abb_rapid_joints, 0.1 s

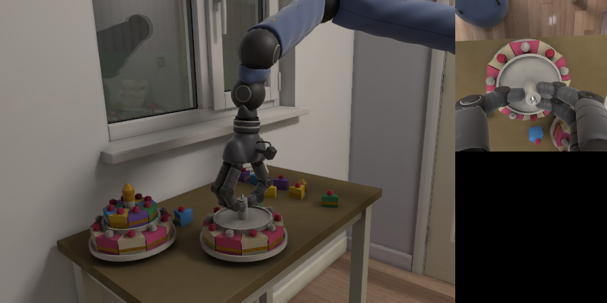R joints 110 21 -114 104 -64 11 120, 757 1 97, 6 9 -99, 60 79 11, 17, tips 0 -22 158, 15 18 160, -15 18 160. Torso joints 592. Base. Camera 595 790 441, 23 -94 -25, -97 -23 -4
MoveAbsJ [110.3,21.3,-114.3,104.0,-63.9,11.3,119.8], vmax, fine, tool0;
g_MoveTo 17.3;
Set_thumb [0.0,-22.0,158.5];
Set_index [15.2,17.5,160.2];
Set_middle [-15.2,17.9,160.3];
Set_torso [592.3];
Set_base [0.0,0.0,0.0];

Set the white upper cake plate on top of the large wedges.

g_MoveTo 24.7;
Set_thumb [0.0,-23.8,158.4];
Set_index [15.2,22.8,160.3];
Set_middle [-15.2,22.9,160.3];
Set_base [0.1,0.0,0.0];
